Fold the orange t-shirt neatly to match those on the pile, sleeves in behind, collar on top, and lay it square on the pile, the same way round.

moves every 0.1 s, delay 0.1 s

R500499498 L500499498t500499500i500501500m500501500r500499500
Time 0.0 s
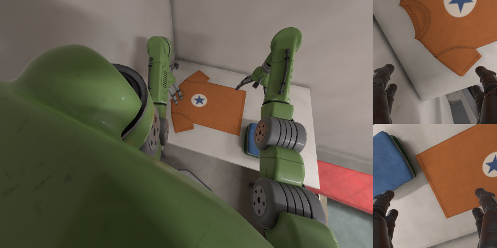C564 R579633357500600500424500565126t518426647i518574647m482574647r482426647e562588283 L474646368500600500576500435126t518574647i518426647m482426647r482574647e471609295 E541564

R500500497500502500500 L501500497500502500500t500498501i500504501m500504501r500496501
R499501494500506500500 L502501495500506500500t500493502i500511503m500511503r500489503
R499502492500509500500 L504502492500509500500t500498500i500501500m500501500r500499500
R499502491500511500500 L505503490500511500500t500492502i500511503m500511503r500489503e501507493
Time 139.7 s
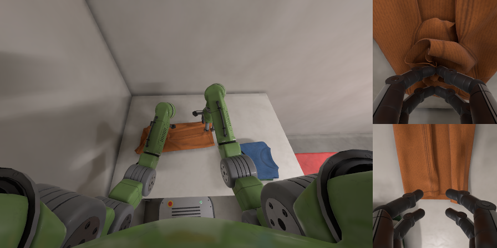C558 R529667352500600500487500599035t519475646i518525646m482526647r482474647e542619277 L451685346462593498504500400000t518508644i518493643m482495643r482505642e456634272 E497558

hold
L500500499t500482491
Lt500482490m500524486
Lt500481490i500526485r500476486
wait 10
L499498499
L497494501
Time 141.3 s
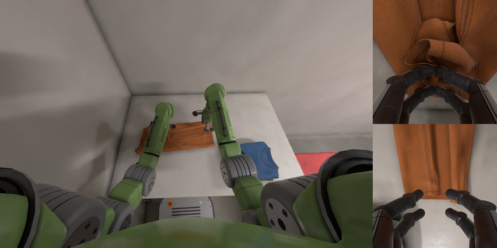C558 R529667352500600500487500599035t519475646i518525646m482526647r482474647e542619277 L451685346462593498504500400000t518508645i518493644m482495643r482505643e456634272 E497558

L496489503
L495486504
L495485504
L495486503
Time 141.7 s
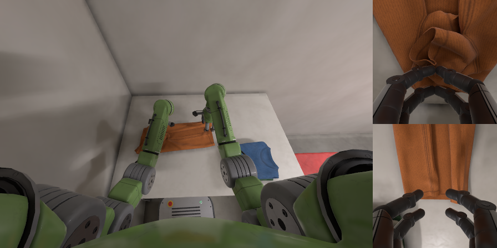C558 R529667352500600500487500599035t519475646i518525646m482526647r482474647e542619277 L449680348463593498504500400000t518508645i518493644m482495643r482505643e456632274 E497558

L495487504
L494489505498500499500
L492491507497500498500
L491493509496500498500i500527484
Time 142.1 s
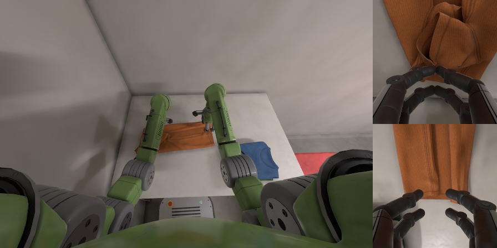C558 R529667352500600500487500599035t519475646i518525646m482526647r482474647e542619277 L447676350463593497504498400000t518508645i518493644m482495643r482505643e456630276 E497558

L491494509496500499500
L492494508496500499500
L493494507497500498500
L495495504
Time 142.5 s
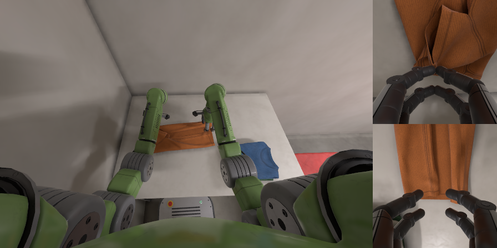C558 R529667351500600500487500599035t519475646i518525646m482526647r482474647e542619277 L443674353465593491504492400000t518508645i518493644m482495643r482505643e455626282 E497558

hold
hold
hold
hold
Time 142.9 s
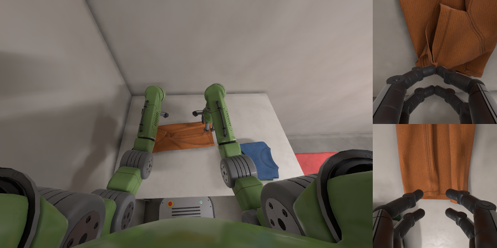C558 R529667351500600500487500599035t519475646i518525646m482526647r482474647e542619277 L442673354466594491504492400000t518508645i518493644m482495643r482505643e454625284 E497558

hold
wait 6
L500506502498500500500
L501512504497500500500
L501515505496500500500
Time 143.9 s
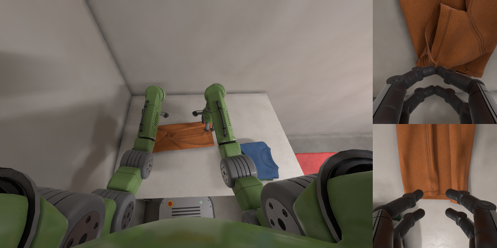C558 R529667352500600500487500599035t519475646i518525646m482526647r482474647e542619277 L443675355466594489504490401000t518508645i518493644m482495643r482505643e455625286 E497558

L501514505497500500500
L500513504498500500500
L501512501498500499500
L501511500498501499500
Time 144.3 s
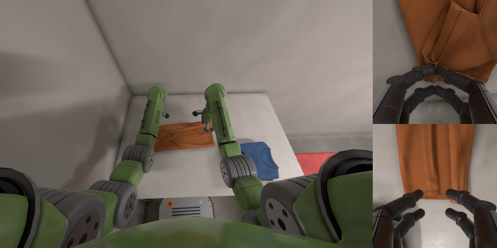C558 R529667351500600500487500599035t519475646i518525646m482526647r482474647e542619277 L443681357466593484505485401000t518508645i518493644m482495643r482505643e455625290 E497558

L500510501498501500500t500483491i500524486m500521488r500479488
L500506502t500487494i500518491m500516492r500484492
L500501502501500500500t500489495i500516493m500514494r500487494
L500499501t500493497i500511496m500509497r500491497
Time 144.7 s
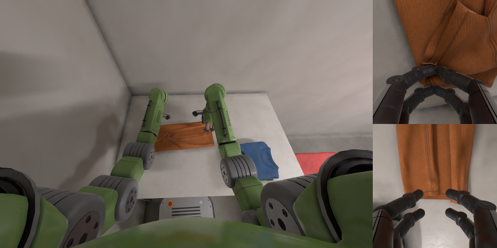C558 R529667351500600500487500599035t519475646i518525646m482526647r482474647e542619277 L443685358466592482504482402000t518508645i518493644m482495643r482505643e455624292 E497558

L500499501502500500500t500501500i500501500m500499501r500501501
L500499501t500509501i500490501m500489502r500511502
L500499501501500500500t500505501i500493502m500492502r500508502
L500499502502500500500t500510502i500488502m500488502r500511502
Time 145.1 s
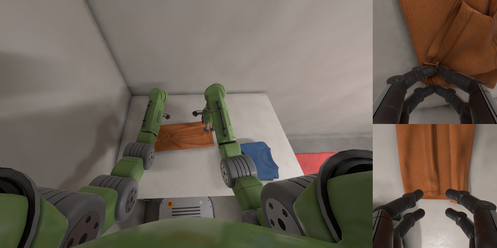C558 R529667351500600500487500599035t519475646i518525646m482526647r482474647e542619277 L443685358466593484504484401003t518511645i518492645m482492645r482508645e455625292 E497558

L500499502t500503501i500495501m500495501r500505501
L500498504503500500500t500506500i500493500m500492500r500507500
L499497507504500500500t500501500i500498500m500498500r500503500
L499497508505500500500t500504500i500495500m500495500r500505500
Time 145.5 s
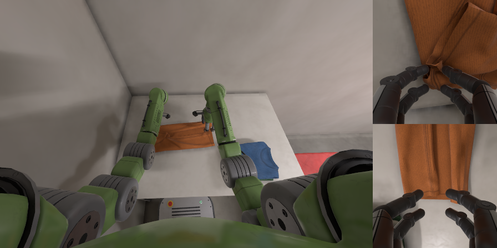C558 R529667351500600500487500599035t519475646i518525646m482526647r482474647e542619277 L443685360466593487504488401023t518520647i518481647m482481646r482519646e455625292 E497558

L500495507505500499500t500503500
L504487503505500496500
L509478499504500493500
L512474496504499491500
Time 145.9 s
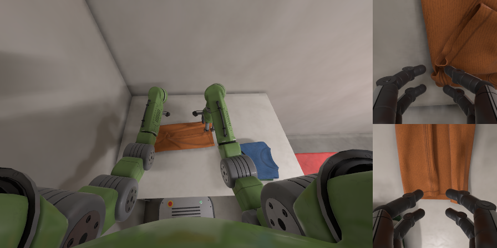C558 R529667351500600500487500599035t519475646i518525646m482526647r482474647e542619276 L444681363470595494504494400030t518523647i518477647m482477647r482523646e454625290 E497558

L512473496503499491500
L512473496503500491500
L511475497503500491500
L507485498
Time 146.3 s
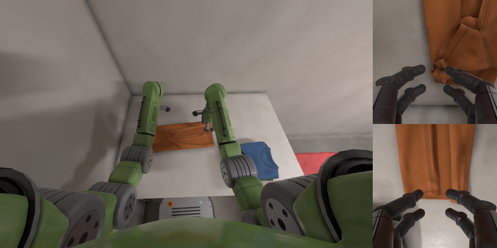C558 R529667351500600500487500599035t519475646i518525646m482526647r482474647e542619277 L449671362481598498504499400030t518523647i518477647m482477647r482523646e454625288 E497558

L502494499
L500499499500500499500
L500499499
hold
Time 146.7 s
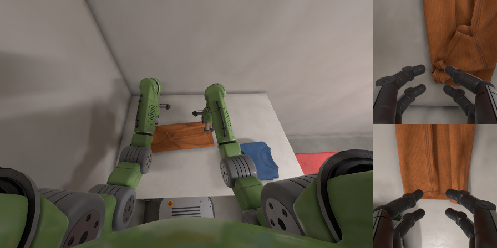C558 R529667351500600500487500599035t519475646i518525646m482526647r482474647e542619277 L451668362486599500504500400030t518523647i518477647m482477647r482523646e453624287 E497558

R500499498500499500500
R501500496500496500500 L504499498499504500500
R502500494500492500500i500499500m500499500r500501500 L508499497499508500500
R502501493500489500500 L511499496499510499500
